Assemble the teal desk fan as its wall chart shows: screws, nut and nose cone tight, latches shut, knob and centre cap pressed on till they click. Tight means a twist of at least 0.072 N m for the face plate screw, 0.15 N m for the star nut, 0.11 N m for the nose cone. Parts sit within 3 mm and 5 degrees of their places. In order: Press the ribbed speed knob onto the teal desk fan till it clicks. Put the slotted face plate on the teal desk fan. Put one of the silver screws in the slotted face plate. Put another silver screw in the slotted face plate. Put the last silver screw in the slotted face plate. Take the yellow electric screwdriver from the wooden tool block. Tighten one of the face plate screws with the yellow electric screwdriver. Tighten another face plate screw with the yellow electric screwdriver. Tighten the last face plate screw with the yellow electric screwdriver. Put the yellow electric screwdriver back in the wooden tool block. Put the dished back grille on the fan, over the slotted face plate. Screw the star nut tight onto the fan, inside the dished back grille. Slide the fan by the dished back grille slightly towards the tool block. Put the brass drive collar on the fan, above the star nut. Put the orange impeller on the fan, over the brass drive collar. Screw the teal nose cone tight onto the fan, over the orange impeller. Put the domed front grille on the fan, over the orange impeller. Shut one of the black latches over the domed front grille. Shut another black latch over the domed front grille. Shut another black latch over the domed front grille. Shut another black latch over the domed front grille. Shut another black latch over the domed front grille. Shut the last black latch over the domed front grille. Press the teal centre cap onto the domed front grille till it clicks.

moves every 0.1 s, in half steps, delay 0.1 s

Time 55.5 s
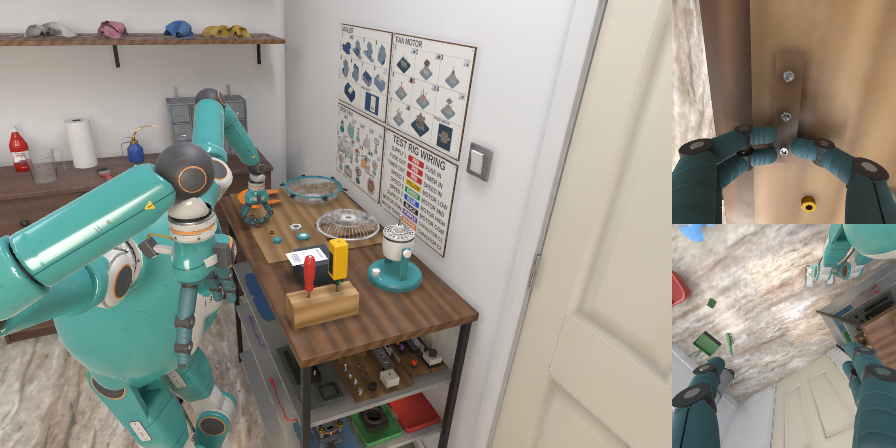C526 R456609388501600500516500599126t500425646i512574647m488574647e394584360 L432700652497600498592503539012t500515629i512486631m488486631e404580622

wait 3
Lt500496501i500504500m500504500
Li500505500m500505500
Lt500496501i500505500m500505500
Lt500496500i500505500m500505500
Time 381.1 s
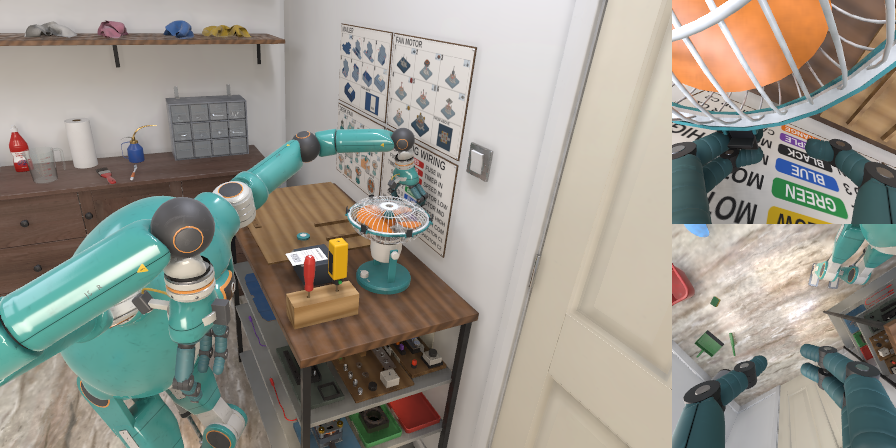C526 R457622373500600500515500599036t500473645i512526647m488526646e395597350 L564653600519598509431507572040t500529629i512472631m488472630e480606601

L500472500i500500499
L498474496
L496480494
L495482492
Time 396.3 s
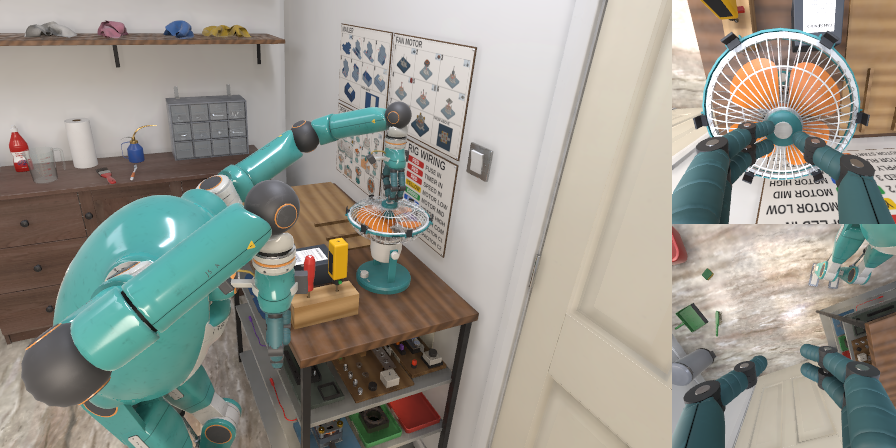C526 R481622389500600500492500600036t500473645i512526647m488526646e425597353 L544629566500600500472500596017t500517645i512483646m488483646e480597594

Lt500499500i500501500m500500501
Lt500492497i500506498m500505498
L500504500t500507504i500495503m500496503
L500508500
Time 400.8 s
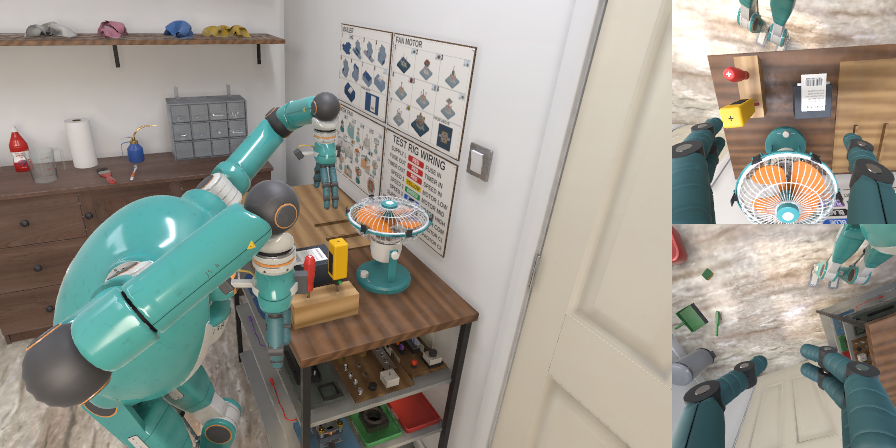C526 R481622389500600500492500600036t500473645i512526647m488526646e426597353 L495621546500600500472500596126t500575646i512426646m488426647e460590607

done
